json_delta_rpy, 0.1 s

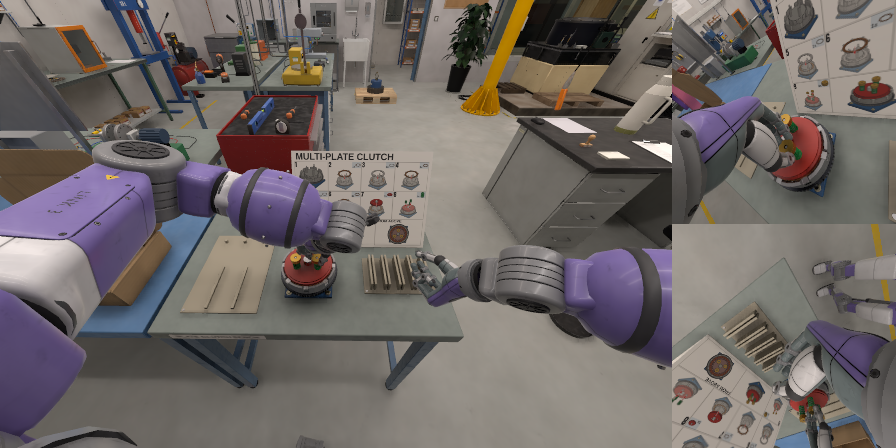R 410 -91 1021, 75 57 -33, -36 -6 -93, 14, tips 14 23 124, 24 50 125, 7 52 125, -10 43 56. L 403 148 982, 0 0 -100, -54 -84 0, 17, tips 15 -30 124, 25 -62 125, 7 -62 125, -10 -41 62. Base. Head 14 45. Camera 83 19 1437, 69 17 -70, 24 -97 0

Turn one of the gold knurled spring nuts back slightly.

{"left": {"position": {"x": 0.0, "y": -0.4, "z": -0.1}, "rotation": {"roll": 0.0, "pitch": 0.0, "yaw": -2.1}, "grip": 0.02, "ring": {"ring_x": 0.0, "ring_y": 0.0, "ring_z": -1.4}}}
